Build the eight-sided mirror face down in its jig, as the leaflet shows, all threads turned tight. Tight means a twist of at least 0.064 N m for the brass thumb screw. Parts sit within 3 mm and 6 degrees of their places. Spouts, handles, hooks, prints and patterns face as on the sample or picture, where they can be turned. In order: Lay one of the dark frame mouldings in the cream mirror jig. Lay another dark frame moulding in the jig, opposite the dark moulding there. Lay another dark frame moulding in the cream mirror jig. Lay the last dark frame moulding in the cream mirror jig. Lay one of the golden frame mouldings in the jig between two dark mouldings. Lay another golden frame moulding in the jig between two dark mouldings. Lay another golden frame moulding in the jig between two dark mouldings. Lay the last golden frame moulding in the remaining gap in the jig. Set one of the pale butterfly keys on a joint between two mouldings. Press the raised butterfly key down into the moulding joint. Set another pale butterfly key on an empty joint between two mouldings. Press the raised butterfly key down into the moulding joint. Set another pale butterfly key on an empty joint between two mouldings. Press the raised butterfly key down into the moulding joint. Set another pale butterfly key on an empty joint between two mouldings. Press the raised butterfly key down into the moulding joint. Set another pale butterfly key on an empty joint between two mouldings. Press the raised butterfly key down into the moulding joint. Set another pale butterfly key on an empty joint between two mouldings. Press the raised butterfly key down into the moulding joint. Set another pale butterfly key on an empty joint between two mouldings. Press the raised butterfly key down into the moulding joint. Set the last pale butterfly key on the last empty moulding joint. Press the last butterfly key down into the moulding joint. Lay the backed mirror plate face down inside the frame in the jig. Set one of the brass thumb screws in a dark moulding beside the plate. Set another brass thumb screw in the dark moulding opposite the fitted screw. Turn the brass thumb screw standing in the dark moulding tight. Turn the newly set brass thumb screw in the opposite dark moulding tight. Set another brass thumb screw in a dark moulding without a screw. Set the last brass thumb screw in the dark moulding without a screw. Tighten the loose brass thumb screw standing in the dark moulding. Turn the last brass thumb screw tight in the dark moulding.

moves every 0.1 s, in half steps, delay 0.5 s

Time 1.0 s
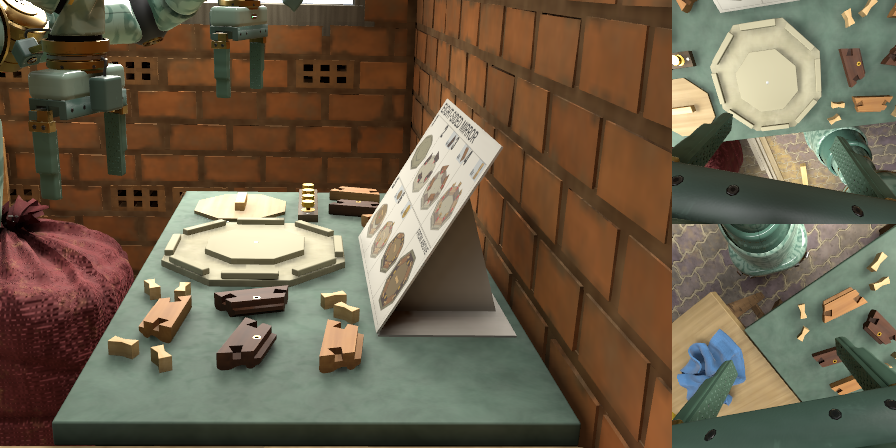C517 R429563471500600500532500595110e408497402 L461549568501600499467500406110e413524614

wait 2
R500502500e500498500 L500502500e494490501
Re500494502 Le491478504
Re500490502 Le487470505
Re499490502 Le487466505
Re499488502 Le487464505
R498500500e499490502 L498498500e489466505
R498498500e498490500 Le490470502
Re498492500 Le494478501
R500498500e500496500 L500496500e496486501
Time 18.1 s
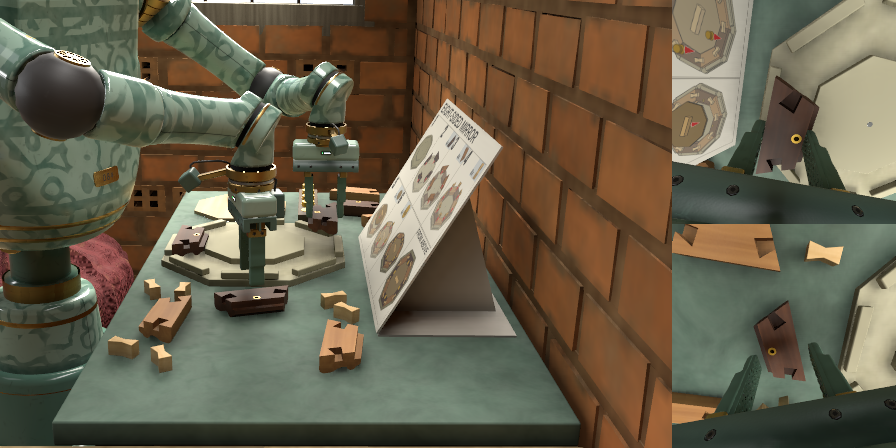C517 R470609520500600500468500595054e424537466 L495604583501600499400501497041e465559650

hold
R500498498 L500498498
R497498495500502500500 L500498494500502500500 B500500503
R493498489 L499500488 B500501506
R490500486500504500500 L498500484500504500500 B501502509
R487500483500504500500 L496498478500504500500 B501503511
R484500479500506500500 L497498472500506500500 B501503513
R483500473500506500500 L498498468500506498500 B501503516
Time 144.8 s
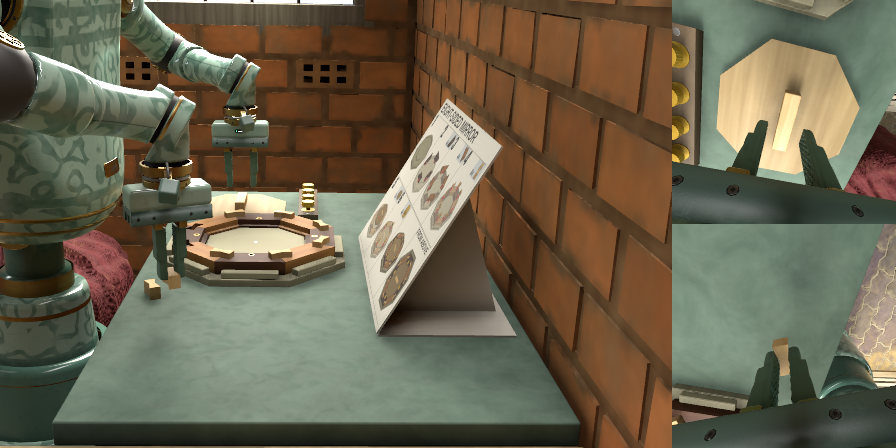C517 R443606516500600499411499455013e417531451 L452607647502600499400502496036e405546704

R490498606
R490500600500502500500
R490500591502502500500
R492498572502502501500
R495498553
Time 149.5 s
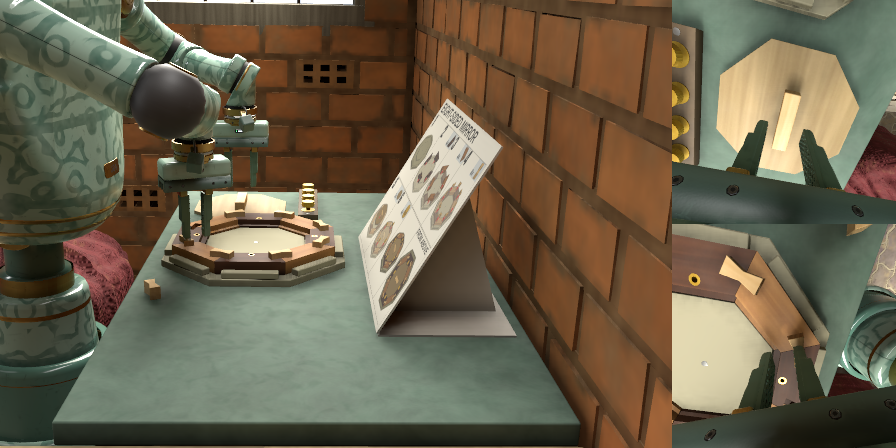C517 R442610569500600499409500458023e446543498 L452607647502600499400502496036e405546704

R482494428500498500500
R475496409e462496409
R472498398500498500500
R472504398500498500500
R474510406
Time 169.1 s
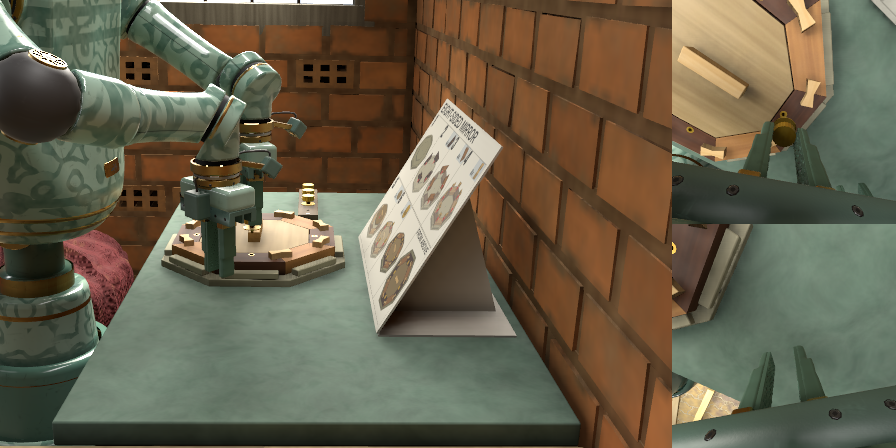C517 R459606516500600500572500431023e421536455 L466597553500600499540499408024e454555625

L498530500
L498520500
L498514500
L500510500
L500508500500508500500
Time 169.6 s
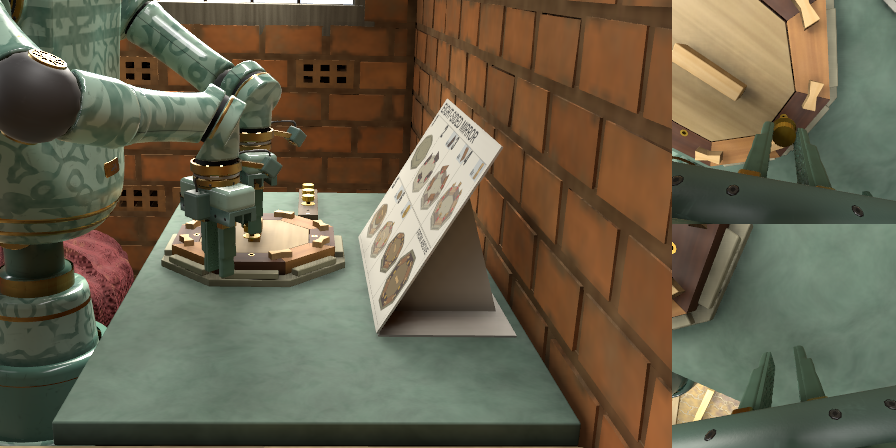C517 R459606516500600500572500431023e421536455 L466603553500600499541499409024e451559624

L500506500500548500500
L500506500500588500500e494508500
L500506500500610500500
L500506500500614500500
L500506500500616500500
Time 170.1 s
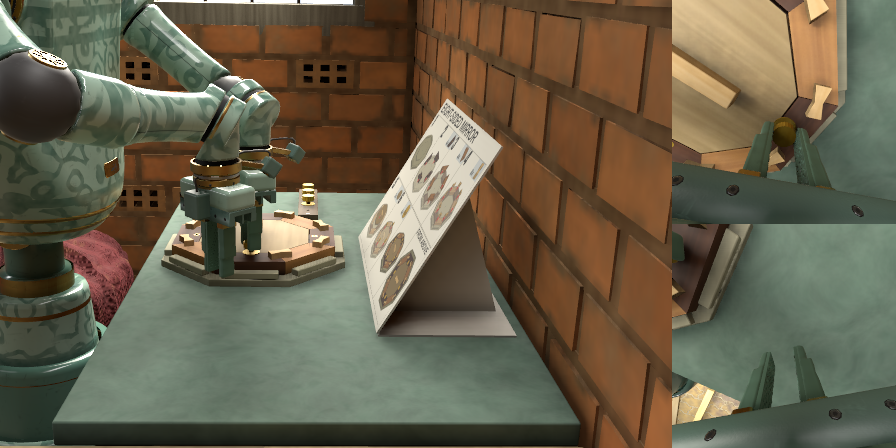C517 R459606516500600500572500431023e421536455 L466608553500600499540499408024e449561624

R500500500 L500506500500608500500e496506501
L500506500500570500500
hold
hold
hold
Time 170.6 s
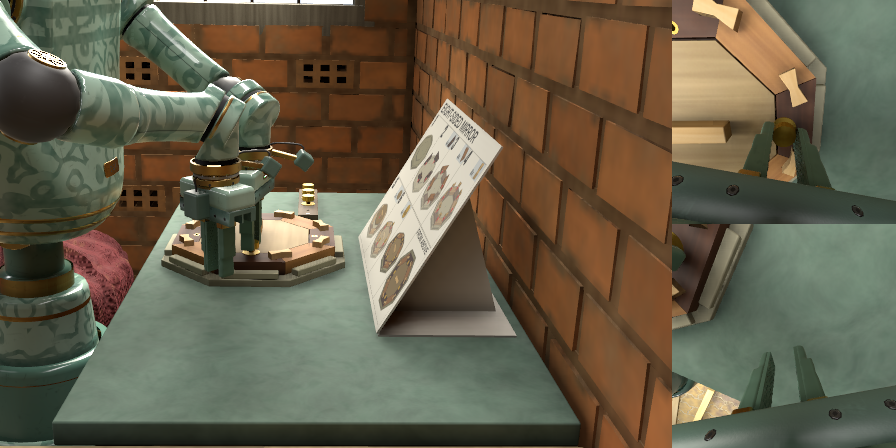C517 R459606516500600500572500431023e421536455 L466608553500600499459499409024e449561624

R500500500500500500514 L500504500500500500514
hold
L500500500
R500496502500498500500 L498494500
R501488512500492500500 L498486500
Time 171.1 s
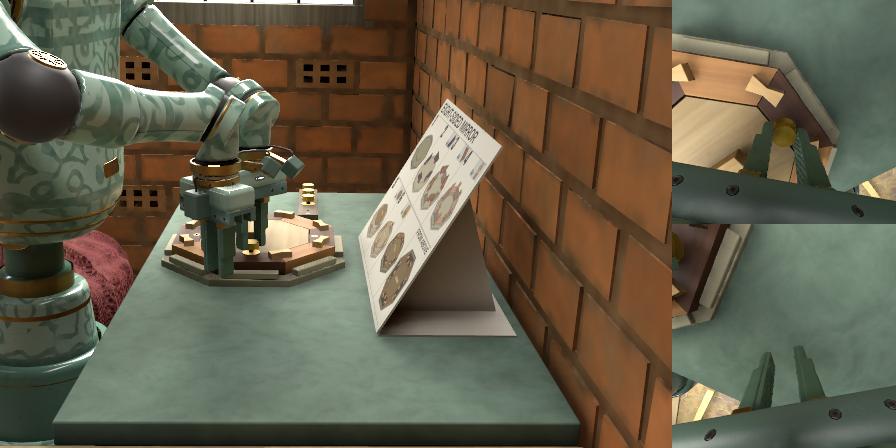C517 R459606516500600500572500431023e421536455 L466608553500600499426500433024e449561624

R504480522500488498500 L499482502
R507478535498482499500 L503478512
R508478546498480500500 L506478525500498500500
R509484551500478500500 L510482547500494500500
R510488553500478500500 L514488569500492500500
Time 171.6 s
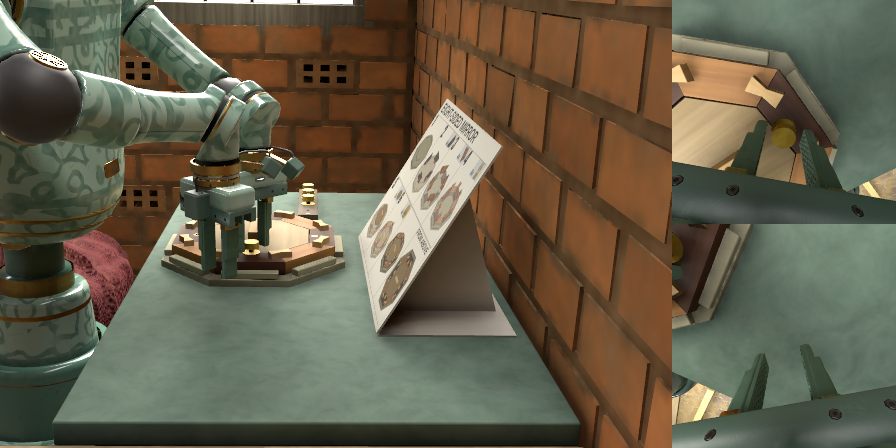C517 R459606516500600500573500432037e422536456 L466608553500600499426500433038e449561624

R510492555500478500500 L518492586500492500500e500502581
R510496555500478500500 L519496598500492500500e492502589
R510498553500478500500 L521500604500492500500e487500594
R510498553500478500500 L521500606500492502500e483496593
R510500555500478500500 L522500608502492501500e478492590
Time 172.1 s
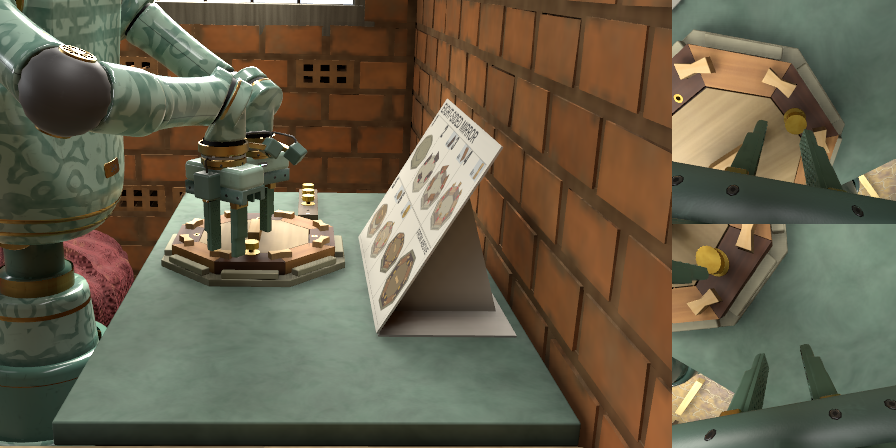C517 R461601527501600500584499445037e430535464 L467603560501600499428500431038e452559634

R510500553500478500500 L522500610502494500500e473490587
R509500549502478500500 L522500610502494500500e468488585
R508498546502478500500 L522500608500492500500e467486579
R508498537500480500500 L523498606500492500500e464482575
R505498528500484500500 L522500608500492500500e462480570
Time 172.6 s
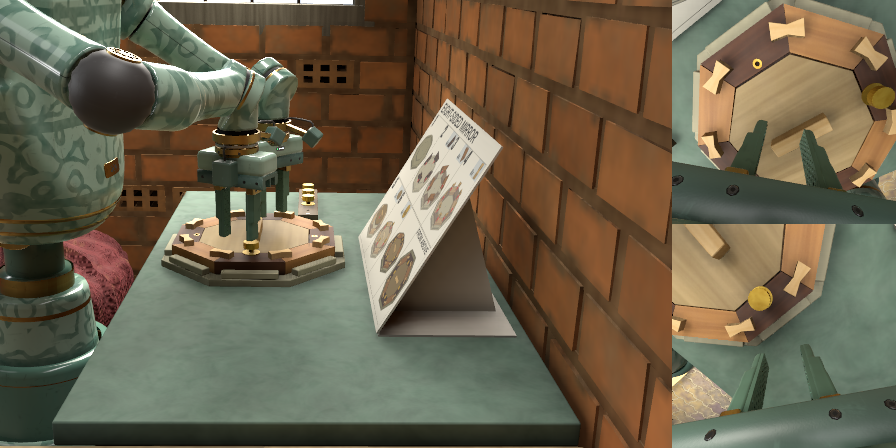C517 R464600542500600499593500463037e439537476 L473602587501600498433499426038e448558658

R502498516 L522500608502492500500e461478564
R499500504 L521500606502492500500e461478558
L520504600502494500500e463480549
L520508592500494500500e467482540
L515510575500494500500e474488527
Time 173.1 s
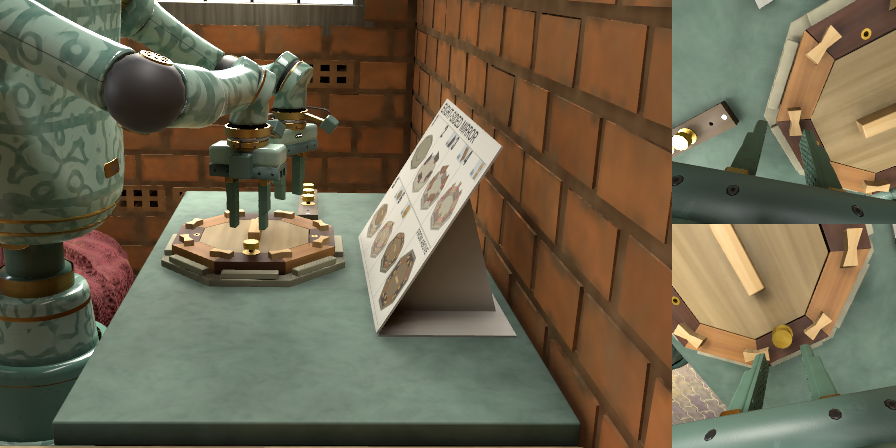C517 R466600554500600499598500482037e444538485 L479602616501600499438500422038e439554679

L510510555500494500500
L506506530
L502502510502498500500
L500498500
hold
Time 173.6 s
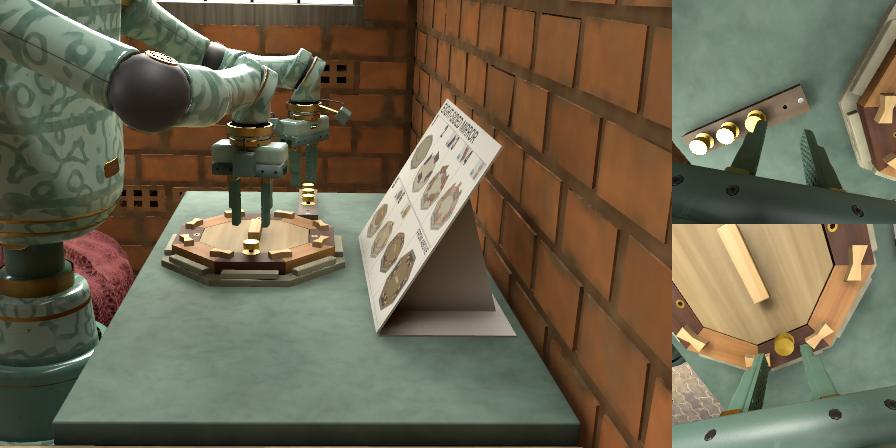C517 R466600555500600500599500484037e444538486 L485603642501600499443500418038e429550691

R500502500 L498502500
R500516498 L500516500
R500530498500498500500 L500530498
R500536498 L498534499
R498532499 L498532500
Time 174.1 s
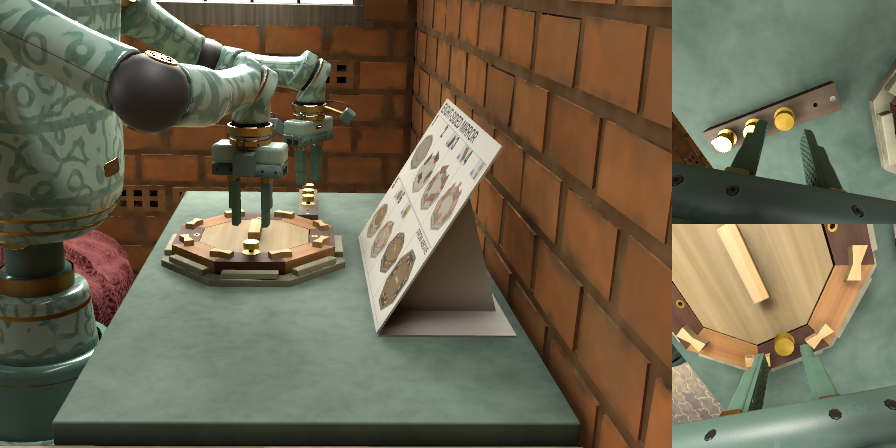C517 R466601555500600500599500484037e444538486 L486605647501600499445500416038e428549692

R498524500 L500524500
R500516500 L498516499
R500508500 L498508500
hold
hold
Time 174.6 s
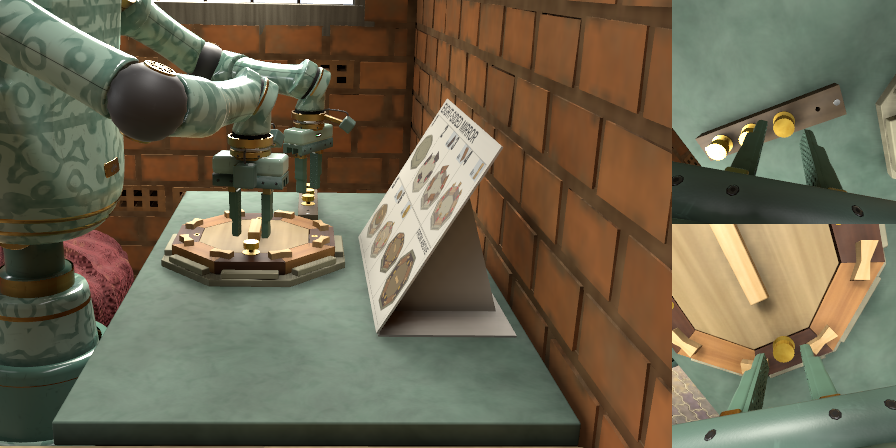C517 R466607554500600500599500485037e442543486 L486611647501600500445500416038e427552691

hold
R500498498500500500482 L500498498498500500462
hold
L500498500500500500500
hold
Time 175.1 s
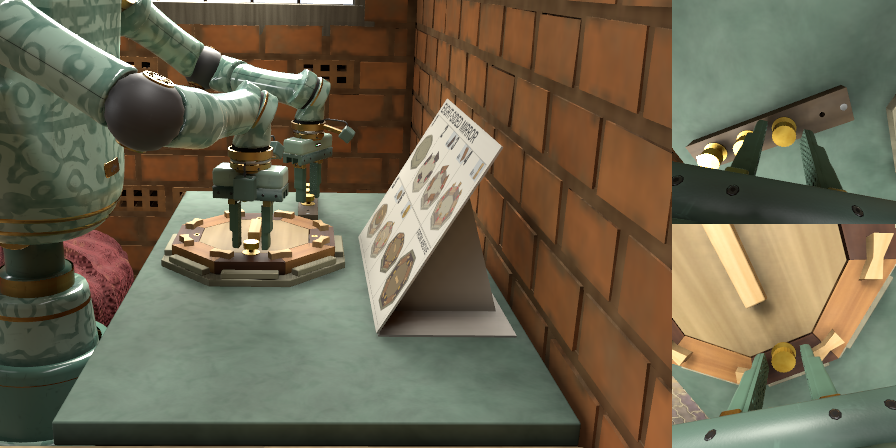C517 R466610554500600500599500485037e442544487 L486614647501600500445500416038e427553691

R500500500500506500500 L500490500
R500500500500518500492 L500476500
R498500500500544500500 L498462499500498500500
R498500500500580500500 L497454495500492500500
R498500500500604500500 L495450487500484500500
R500500500500612500500 L491452480500478500500
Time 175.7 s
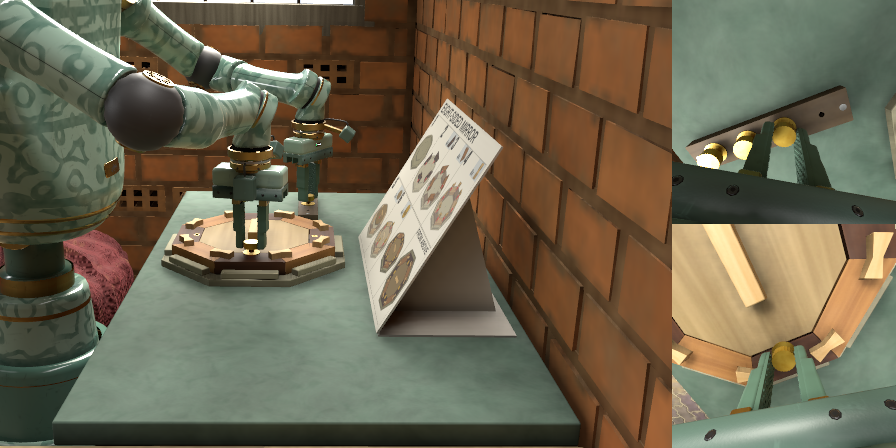C517 R466610554500600500599500485024e442544486 L486614647501600499445500416024e427553691

R500500500500614500500 L487460474500476500500
R500500500500616500500 L484470469500476500500
R498500500500614500500 L481482466500478502500
R498500500500614500500 L482490463498478500500
R498500500500614500500 L482496461498476500500
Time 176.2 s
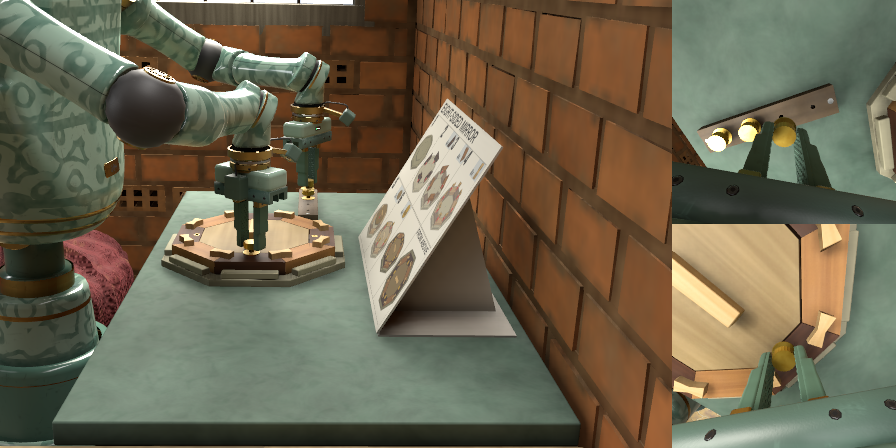C517 R466610554500600500578500437024e442543486 L485604646501600499450500413024e428549692

R498500500500614500500 L482498463500476500500
R498500500500614500500 L480500462500476500500
R500500500500614500500 L480500464500476500500
R500500500500614500500 L480498464500476500500
R500500500500614500500 L480498464498478500500
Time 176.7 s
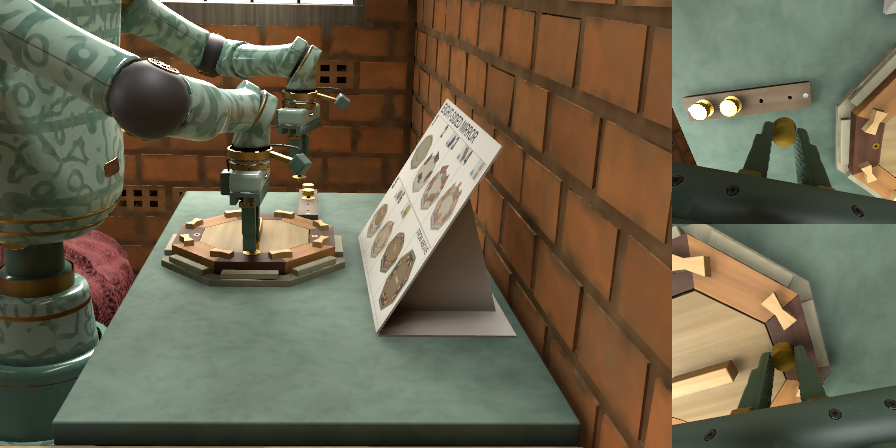C517 R466610554500600499474500403024e444540487 L481597637501600499472499404024e432547691

R498500500500614500500 L482498461498478500500
R498500500500614500500 L482500463500476500500e513512480
R498500500500614500500 L482498463500476500500e513512478
R498500500502614500500 L480500464500476500500
R498500500500614500500 L480498464500476500500
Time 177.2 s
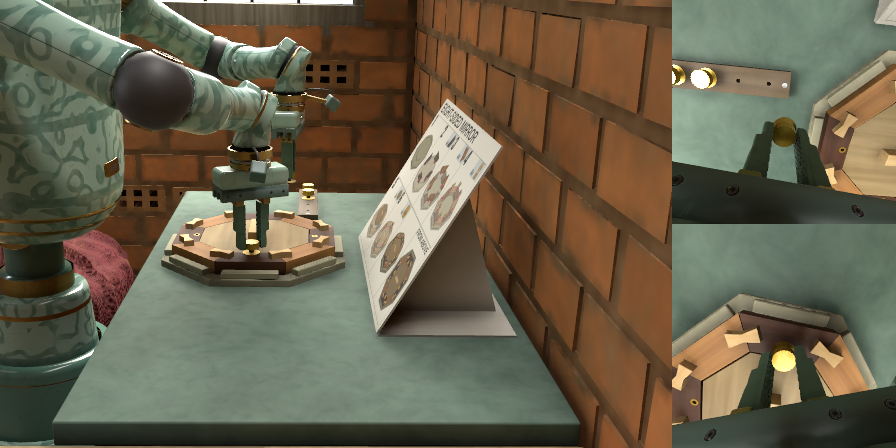C517 R466610554500600499404500473024e445537487 L476597627501600499494499400024e435548688

R498500500500616500500 L480498464500476500500
R498500500500614500500e502498500 L480498464498476500500
R498500500500614500500 L480500464498476500500
R498500500500614500500 L480500464500478500500
R498500500502612500500 L483498465500478500500
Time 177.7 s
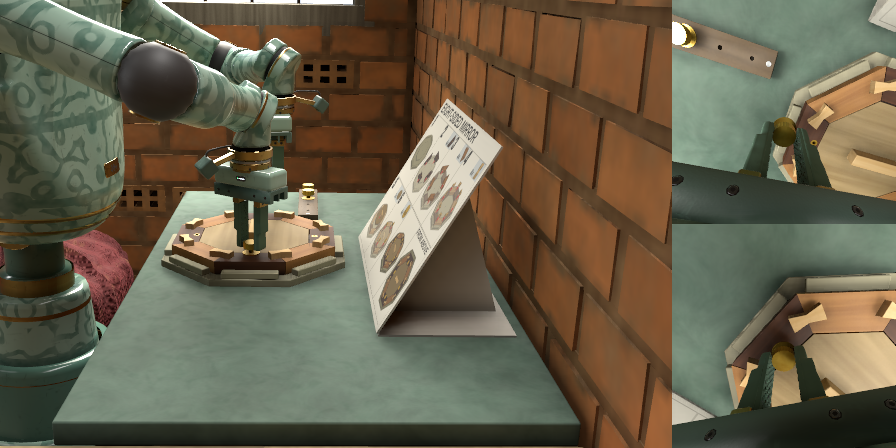C517 R466610554500600500428501570024e446534488 L471597617501600499516499401024e439550682

R498500500502614500500 L484498471500478500500
R498500500500614500500 L488498478500480500500
R498500500500590500500 L493498487500486500500
R498500500500546500500 L497498495
hold
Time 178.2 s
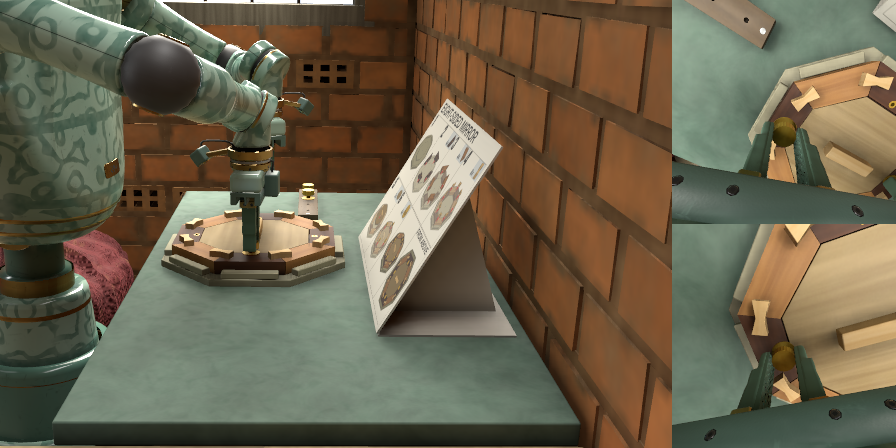C517 R466610554500600499524501597024e447532488 L466597608501600499536499407024e444551676

hold
R498500500500458500510 L500524500
R498500500500414502507 L500546502
R498500500500392502500 L499544502e477532498
R500498500502388500500 L499530502
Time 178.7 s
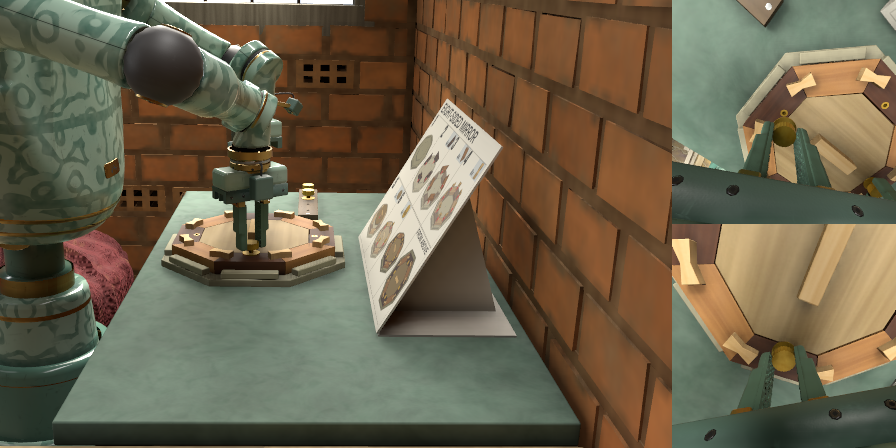C517 R466610554500600499582500557024e448530488 L464597604501600499548499412024e445551674

R500498500502386500500 L498520500
R500500500500386500500 L498514500
R502500500500386498500 L500510500
R500498500500384498500 L500508500500502500500
R498498500500386500500 L498504500500508500500
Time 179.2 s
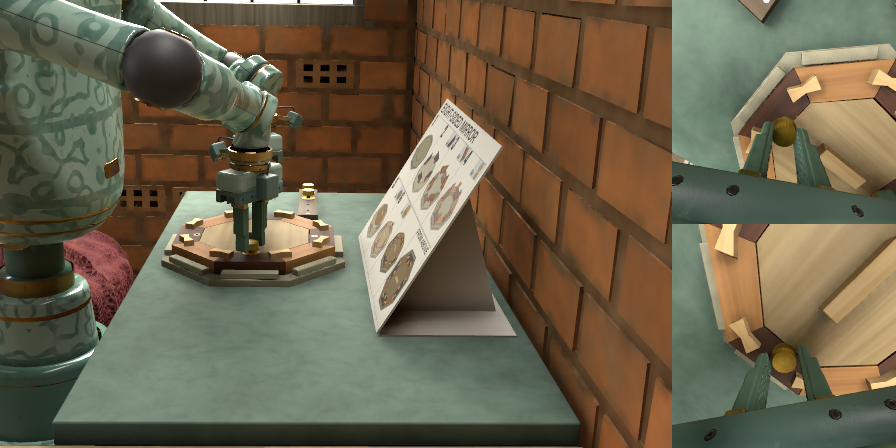C517 R466610554500600499536501593031e447532488 L464605604501600499548499412024e441556674

R500500500500386500500 L498504500500520500500
R502500500500386500500 L498504500500556500500
R500500500500386500500 L498504500500592500500
R500498500500386500500 L498504500500610500500e493510498
R500498500500386498500 L498504500500614500500
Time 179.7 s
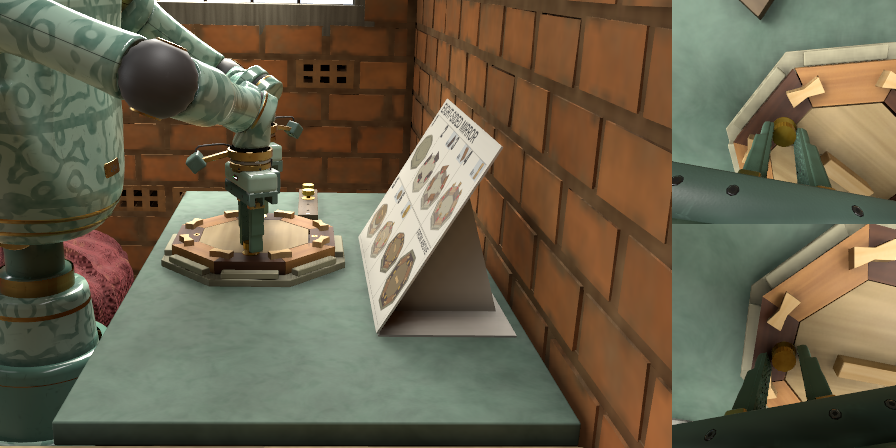C517 R466610554500600500437500577031e446535487 L464608604501600499547499412024e441558673

R500500500500386498500 L498504500500616500500
R500500500500386500500 L498504500502616500500e495508495
R500498498500388500500 L498504500502616500500
R500498498500388500500 L498504499500616502500
R498500500500386500500 L498504499500616502500
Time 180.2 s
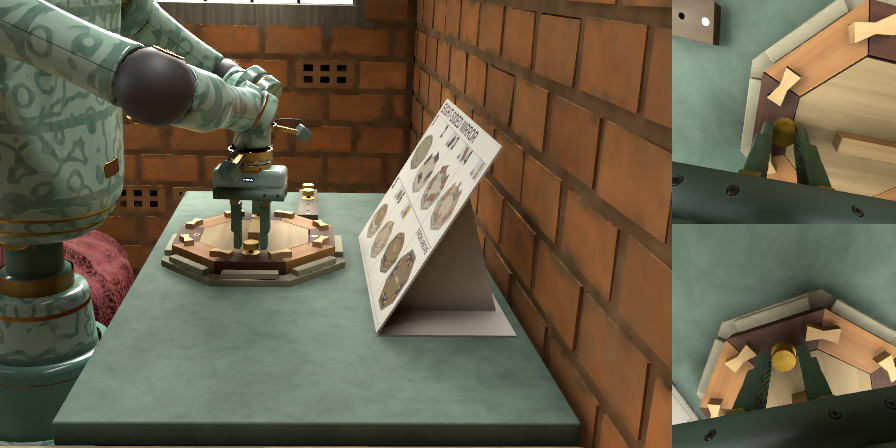C517 R466610554500600500401500484031e445537487 L464608604501600499481499402024e440559673

R500500502500386500500 L498504499500614500500e493510496
R500500500500386498500 L498504499500614500500
R500500500500386500500 L498504499500616500500
R498500500500386500500 L498504499500616500500e493508498
R500498500500384500500 L496504499500616500500
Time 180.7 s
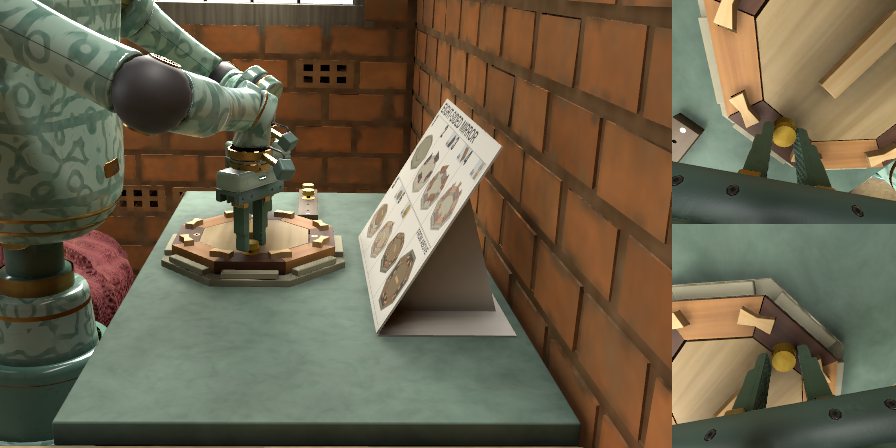C517 R466610554500600500463499407031e444540487 L465608604501600499405500468024e439559673

R500498500500386500500 L496504499500616500500
R500498500500394500500 L496504499500616500500e493510498
R498500500500432500500 L496504501500616500500
R498500499500474500500 L496504501500616500500
L496504501500616500500e493508496
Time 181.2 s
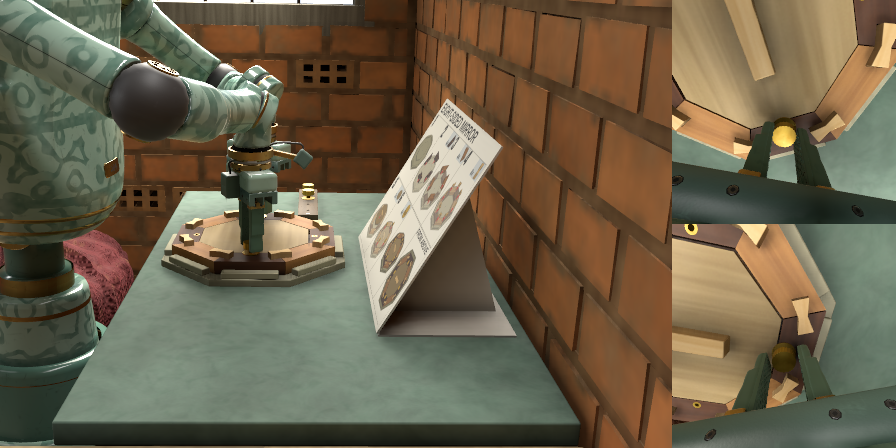C517 R466610555500600499562499421031e443542487 L465608604501600499424501565024e438561672

R500498500 L496504501502616500500
R500498500500500500500 L496504501502616500500
L496504501502616501500e495510495
L496504501500616502500
L496504501500614502500
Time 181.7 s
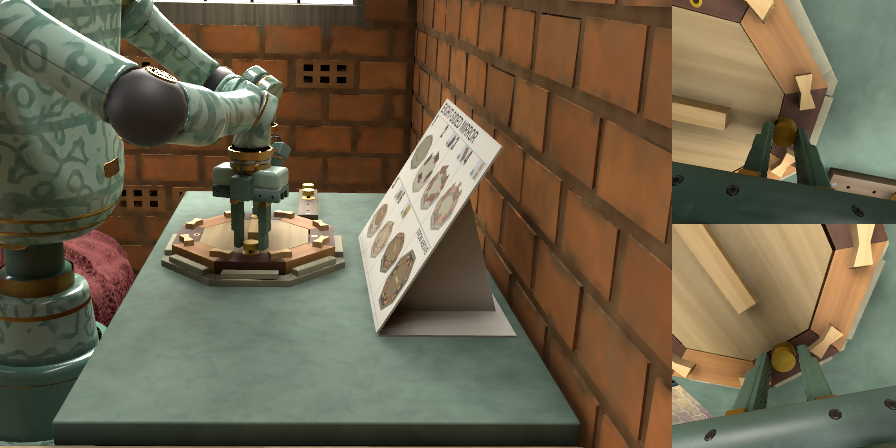C517 R466610554500600499596500472031e442543487 L465608604501600499518501598024e437562672

L496504501500616500500
L496504501500608500500e493508496
L498504500502570501500
hold
L498504500500506500500
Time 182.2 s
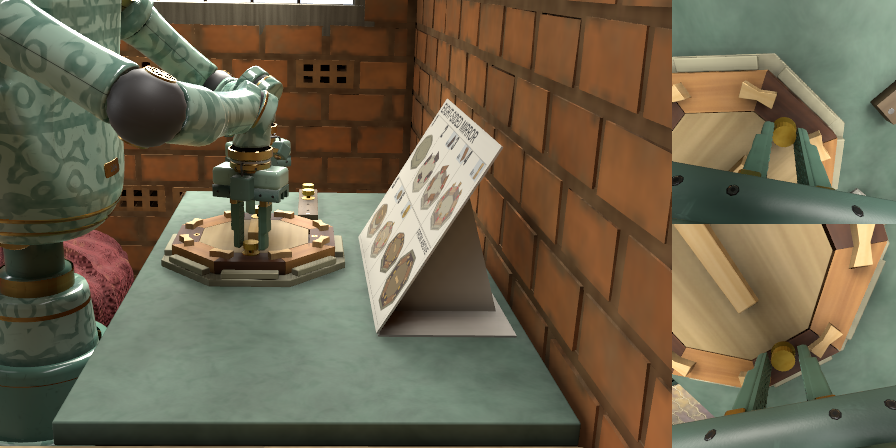C517 R466610554500600499596500472031e443543487 L465608604501600499594499534024e436564671

hold
hold
L500500500
hold
hold
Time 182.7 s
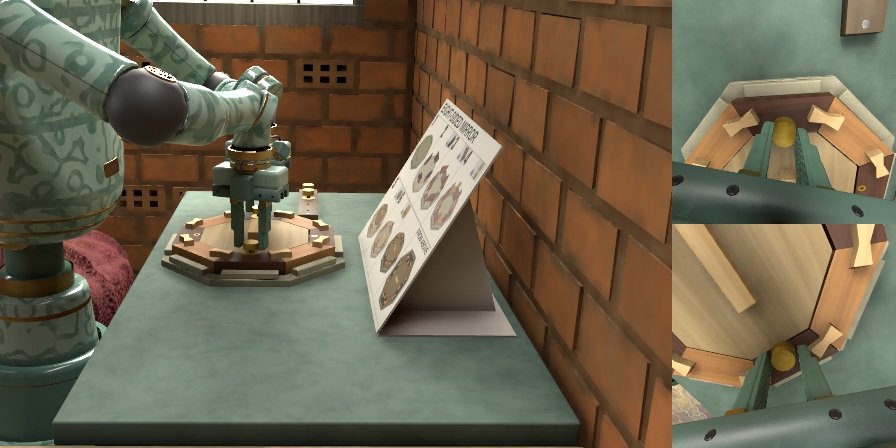C517 R466610554500600499596500472031e442543487 L465608604501600499596499473024e436564671

hold
R500500500500500500488 L498502500500460500510
R500500500500508500500 L498502500500420500507
R498500500500546500500 L498504500500396500500
R498500500500586500500 L500500500500388500500e500498502
R498500500500608500500 L498498500500388500500
R498500500500612500492 L498498500500388500500
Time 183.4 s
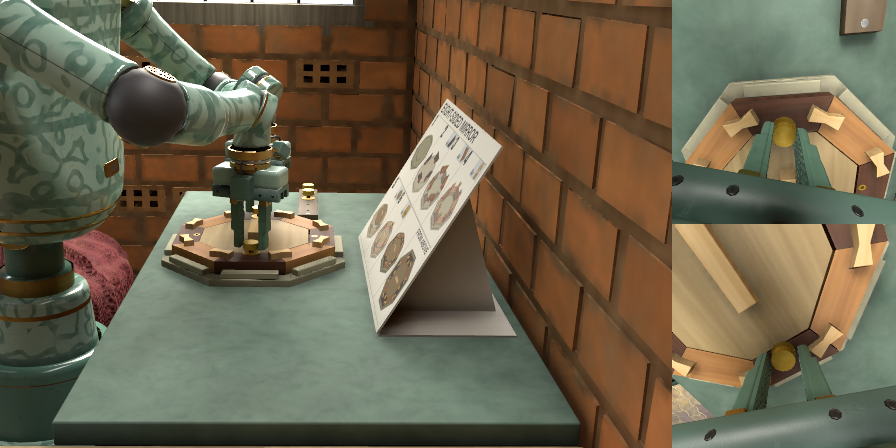C517 R466610554500600499596500472031e442543487 L465608604501600499599499483025e436564671

R500500500500614500500 L500500500500386500500e502496501
R500500500500614500500 L500500500500386500500
R500500500500614500500 L498500500500386500500
R498500500500614500500 L500498500500386498500
R498500500500614500500 L500498500500386500500e502498501
